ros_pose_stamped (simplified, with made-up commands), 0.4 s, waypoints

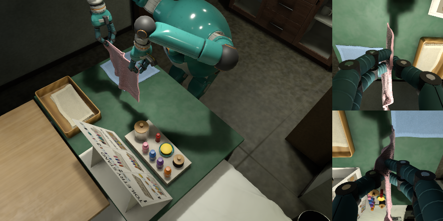R 489 -91 313, 1 20 -98, -100 -1 -1, 0, tips 0 -8 146, 12 3 147, -12 4 148. L 492 127 313, 0 -20 -98, 100 -3 1, 0, tips 0 9 146, 12 -3 146, -12 -4 148. Base. Camera 942 719 1057, -43 -40 -81, -73 68 5
right_pose: {position: {x: 0.4889, y: -0.0907, z: 0.3131}, orientation: {x: -0.706, y: 0.701, z: 0.068, w: 0.073}}
right_gripper: {position: 0.0000}
right_thumb: {thumb_x: 0.0000, thumb_y: -0.0075, thumb_z: 0.1462}
right_index: {index_x: 0.0115, index_y: 0.0034, index_z: 0.1472}
right_middle: {middle_x: -0.0115, middle_y: 0.0044, middle_z: 0.1478}
left_pose: {position: {x: 0.4923, y: 0.1271, z: 0.3132}, orientation: {x: 0.716, y: 0.691, z: -0.068, w: 0.073}}
left_gripper: {position: 0.0000}
left_thumb: {thumb_x: 0.0000, thumb_y: 0.0087, thumb_z: 0.1458}
left_index: {index_x: 0.0115, index_y: -0.0026, index_z: 0.1459}
left_middle: {middle_x: -0.0115, middle_y: -0.0044, middle_z: 0.1476}
base: {forward: 0.0000, left: 0.0000, turn_left: 0.000}

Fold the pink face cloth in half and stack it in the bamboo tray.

right_pose: {position: {x: 0.4908, y: -0.0992, z: 0.3120}, orientation: {x: -0.702, y: 0.707, z: 0.063, w: 0.066}}
right_gripper: {position: 0.0001}
right_thumb: {thumb_x: 0.0000, thumb_y: 0.0161, thumb_z: 0.1335}
right_index: {index_x: 0.0115, index_y: -0.0147, index_z: 0.1377}
right_middle: {middle_x: -0.0115, middle_y: -0.0146, middle_z: 0.1377}
left_pose: {position: {x: 0.4939, y: 0.1356, z: 0.3111}, orientation: {x: 0.711, y: 0.697, z: -0.061, w: 0.064}}
left_thumb: {thumb_x: 0.0000, thumb_y: -0.0139, thumb_z: 0.1329}
left_index: {index_x: 0.0115, index_y: 0.0130, index_z: 0.1377}
left_middle: {middle_x: -0.0115, middle_y: 0.0153, middle_z: 0.1373}
